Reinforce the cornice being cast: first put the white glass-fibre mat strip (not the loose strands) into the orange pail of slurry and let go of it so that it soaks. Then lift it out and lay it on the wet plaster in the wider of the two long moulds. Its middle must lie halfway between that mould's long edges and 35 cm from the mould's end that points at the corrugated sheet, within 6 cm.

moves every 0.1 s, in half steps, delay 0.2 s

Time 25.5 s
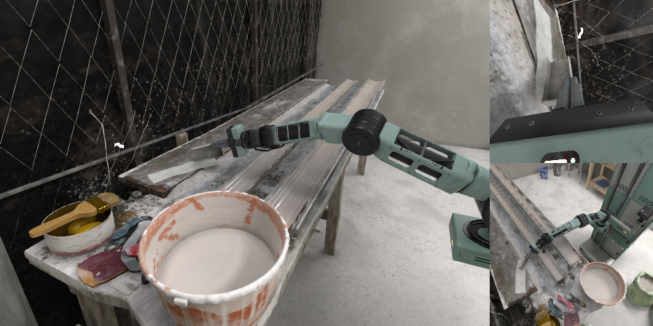C525 R464612533409522535480402508002e581579459

R441518466505502511500
R463518478503502508500
R485518491
R495518496
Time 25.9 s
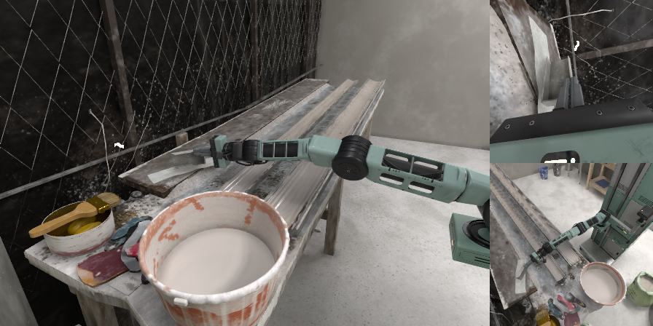C525 R449616525408512537489401504002e575598459

R499516498
R504512500
R512502497501498497500
R524498492499494494500e500426481
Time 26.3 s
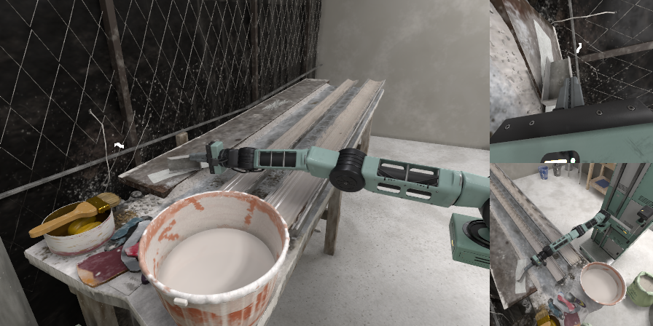C525 R446620524408510537491400504002e575607461

R532496487496492490500e506410480
R540494485496492490500e510408482
R543494483497492488500
R546494483497490488500
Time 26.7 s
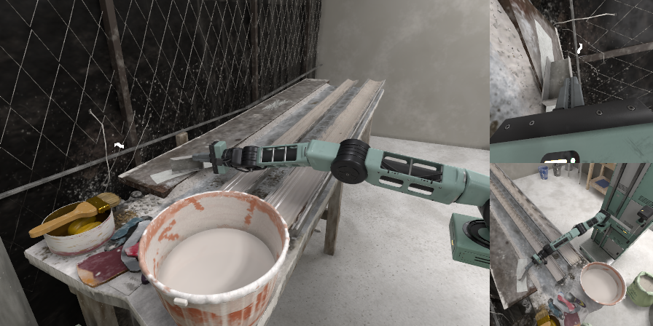C525 R450620523407511534489401504002e575596458

R544494484497490488500
R541496486496490490500
R534494486496492490500
R523484491498496489500
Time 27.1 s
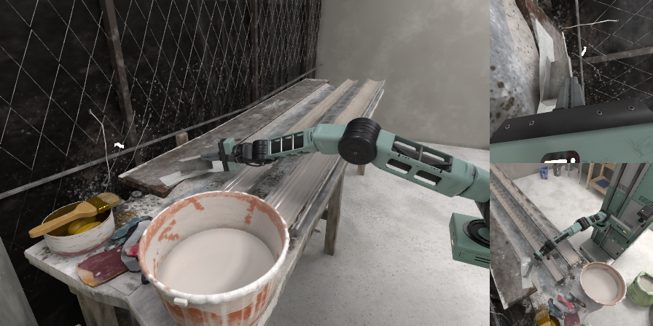C525 R459618520406518528483402505002e579580455

R517470494497498488500
R527460502496502486500
R540460508496504486500
R530474507498502489500
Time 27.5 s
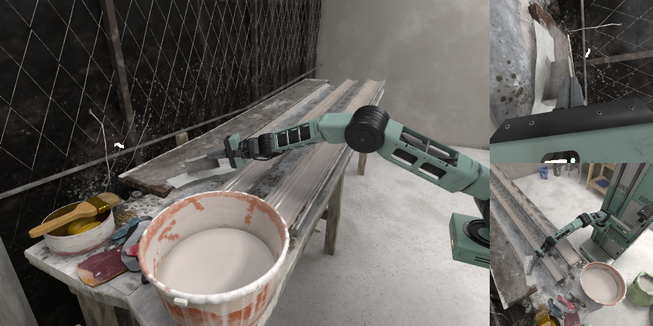C525 R464616518406525524476403506002e582572455

R513488502
hold
hold
hold
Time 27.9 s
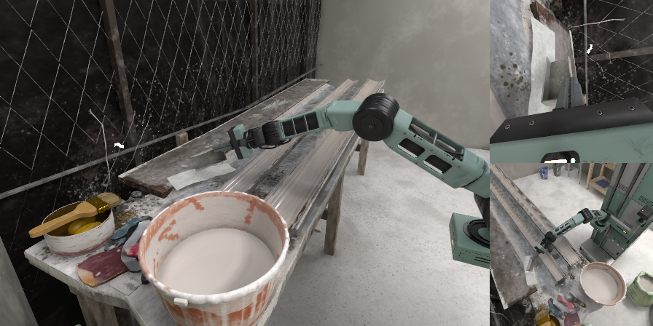C525 R469611520409533525469405508002e586565455

hold
hold
R500498500
hold
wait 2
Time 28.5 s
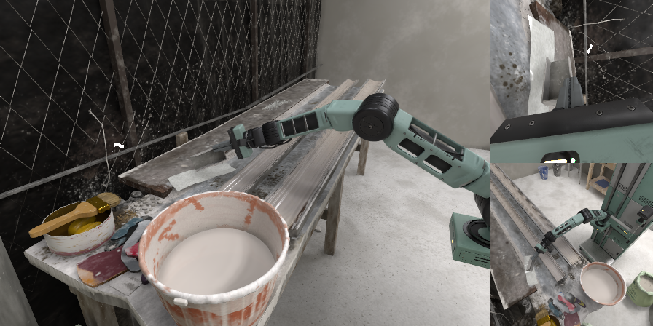C525 R469611520409532525469405508002e586565455

R507506496508498497500
R515514493513496494500
R515518491517496494500
R515518491517496494500
R512518493515496493500
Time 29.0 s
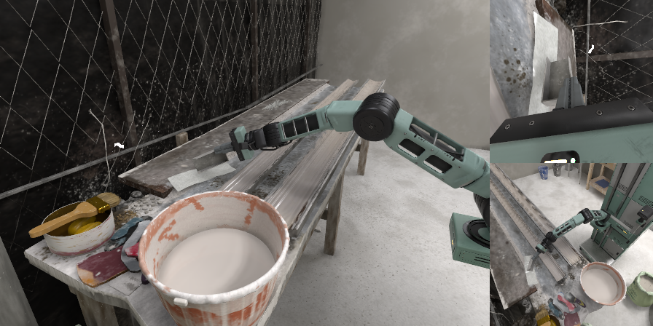C525 R471613520409533525466406502002e586564454

R508516495510496496500
R505518497
R503520498502500499500
R503520498
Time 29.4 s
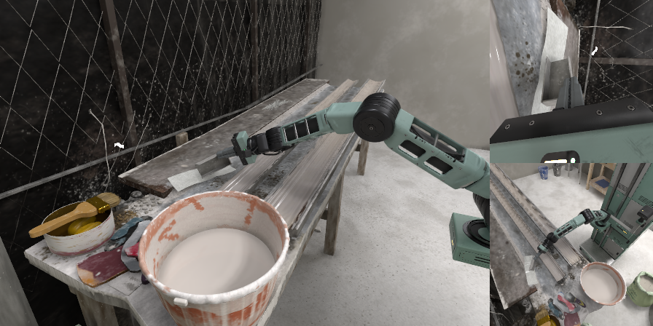C525 R473617518410534526463407493002e585564451

R503518498
R510510496
R515506493501500497500
R523502491501500494500
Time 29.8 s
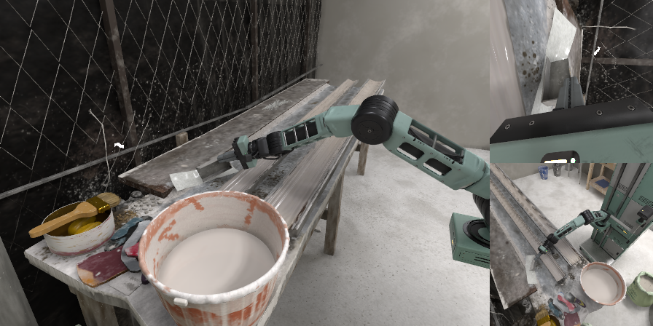C525 R473621518409533526464407492002e584565451

R531502490502500492500
R534500491502500492500
R531498490500500493500
R521488489500500493500
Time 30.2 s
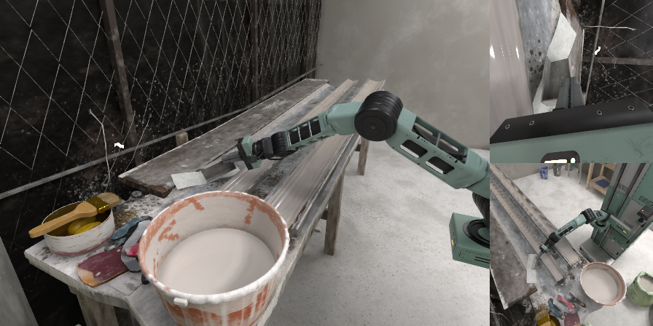C525 R478621517410534527462408491002e585562449

R511472488
R501450483501498497500
R498440478500496500500
R499458484
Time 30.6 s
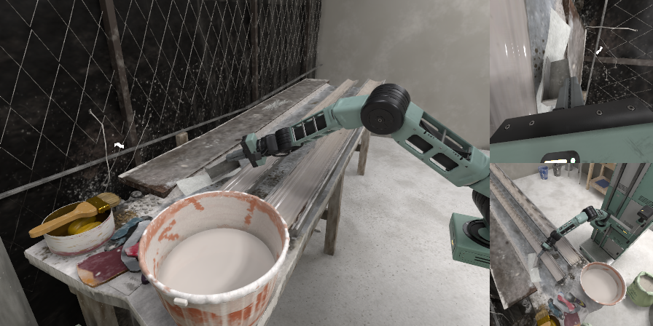C525 R482617515411538527459409491002e588557447

R500482493
hold
hold
hold
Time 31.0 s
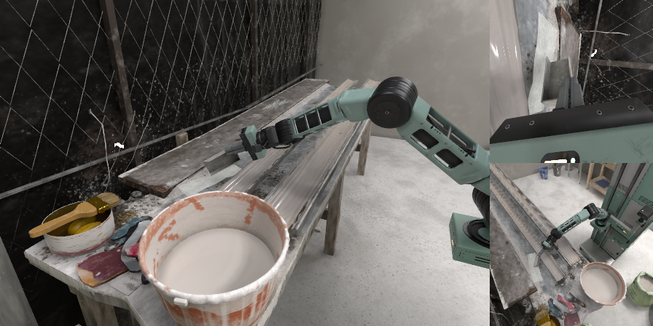C525 R481611513411538525459409491002e591553446

hold
hold
hold
hold
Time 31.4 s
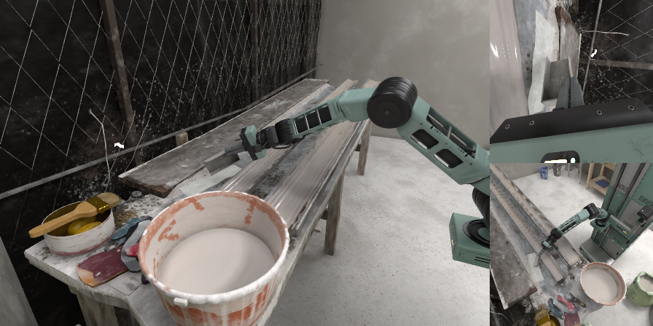C525 R481611513411538525459409491002e591553446

R498496478488502500500
R494496457476502499500
R492496441467504497500
R492498437465504496500
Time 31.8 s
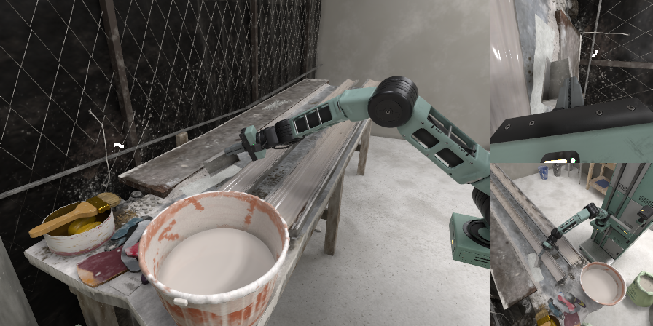C525 R481611510411539524459409496002e592552446

R488496432462504495500e507488489
R489496429462504495500
R489496429460504496500
R490498431460504496500
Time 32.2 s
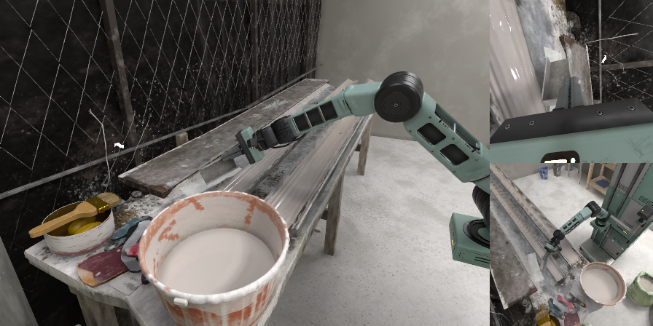C525 R478611497413547515456413521002e594549445

R489500429460504496500
R488500427460504496500
R489504429462504495500
R488508427462504495500
